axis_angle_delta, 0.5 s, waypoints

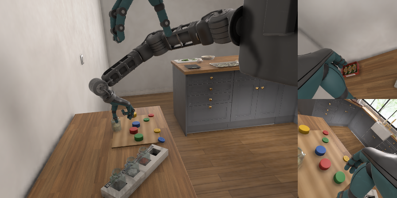R 377 -561 148, 0 1 -100, -99 -12 0, 54, tips 14 12 124, 24 81 125, 6 81 125, -10 40 66. L 455 -59 573, 0 0 -100, -100 0 0, 96, tips 15 12 123, 21 -106 124, 4 -106 125, -13 -107 122. Base. Camera 639 349 591, -39 -85 -35, -90 43 -6

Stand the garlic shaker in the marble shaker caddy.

right position: 0.2 -12.8 -1.3; rotation: -0.02 0.00 1.00 25.7; gripper: 5.4; thumb: 0.0 0.1 0.0; index: 0.0 0.0 0.0; middle: 0.0 0.0 0.0; ring: 0.0 0.0 0.0
left position: 0.0 0.0 0.0
base: 0.0 0.0 0.0
